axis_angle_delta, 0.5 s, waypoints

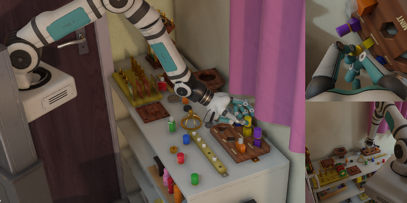R 573 -499 85, 44 -70 -56, 72 65 -25, 20, tips 0 -14 145, -21 7 87, -9 -14 111, -11 19 150, -39 -13 146. Base. Camera -594 -1286 1115, 57 61 -55, 69 -72 -8

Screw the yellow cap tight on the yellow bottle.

position: 0.4 0.1 0.1; rotation: 0.15 0.07 -0.99 24.5; gripper: 0.4; thumb: 0.0 1.3 -0.8; index: 0.1 -0.1 0.6; middle: -0.2 -0.2 -0.7; ring: 1.1 -1.8 -1.1; little: 0.0 0.0 0.0
base: 0.0 0.0 0.0
